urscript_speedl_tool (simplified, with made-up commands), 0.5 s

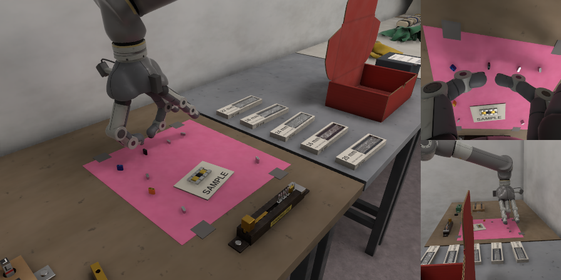R -136 340 606, 5 100 5, 61 -6 79, 13, tips 0 -19 158, 30 125 157, 0 17 160, -30 125 157. Base. Camera 379, 0 49 87, 100 0 0

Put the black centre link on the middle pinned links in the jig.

speedl(in_tool([0.007, -0.001, 0.004, 0.01, -0.01, 0.03]), a=5)
rq_move(233)
set_thumb([0.000, 0.000, 0.000])
set_index([0.000, 0.000, 0.000])
set_middle([0.000, 0.000, 0.000])
set_ring([0.000, 0.000, 0.000])
set_base([0.000, 0.000, 0.000])
